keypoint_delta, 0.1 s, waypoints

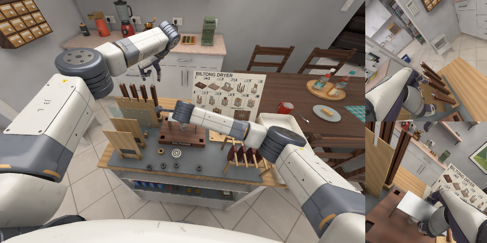R 2 532 469, 0 99 11, 14 -11 98, 37, tips 16 19 124, 23 74 125, 6 70 125, -10 42 58, -22 41 52. L -155 375 597, 0 100 -1, 99 0 -11, 38, tips 15 -10 125, 15 -83 126, 6 -43 74, -10 -40 66, -22 -39 60. Base. Head 6 50. Camera 692, 0 76 65, 100 0 0

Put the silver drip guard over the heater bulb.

R502504512500497503496504474t500505500i499496499m500500500r500499500l501499501 L499500500505500499496501500t501501500i500499500m500500500r500500499l501499499 B500500500 E503499
